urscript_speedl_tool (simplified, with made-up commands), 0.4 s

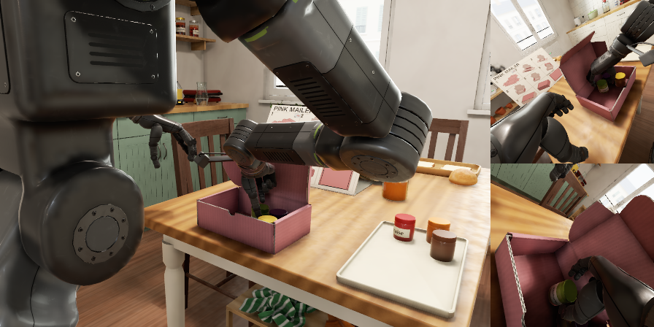R 35 293 827, 22 97 13, 6 -15 99, 55, tips 15 12 124, 24 81 125, 6 82 126, -10 41 65, -21 39 57. L -183 200 907, 20 97 -15, -93 14 -35, 76, tips 15 -1 124, 21 -92 125, 4 -92 125, -13 -93 122, -28 -94 107. Base. Camera 353, 0 22 97, 100 -1 0

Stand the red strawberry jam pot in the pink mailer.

right: speedl(in_tool([-0.004, -0.097, -0.103, 0.09, 0.07, -0.02]), a=5)
right: rq_move(108)
right: set_thumb([0.000, 0.000, 0.000])
right: set_index([0.000, 0.000, 0.000])
right: set_middle([0.000, 0.000, 0.000])
right: set_ring([0.000, 0.000, 0.000])
right: set_little([0.000, 0.000, 0.000])
left: speedl(in_tool([0.000, 0.000, 0.000, 0.00, 0.00, 0.00]), a=5)
left: rq_move(54)
left: set_thumb([0.000, 0.000, 0.000])
left: set_index([0.000, 0.000, 0.000])
left: set_middle([0.000, 0.000, 0.000])
left: set_ring([0.000, 0.000, 0.000])
left: set_little([0.000, 0.000, 0.000])
set_base([0.000, 0.000, 0.000])
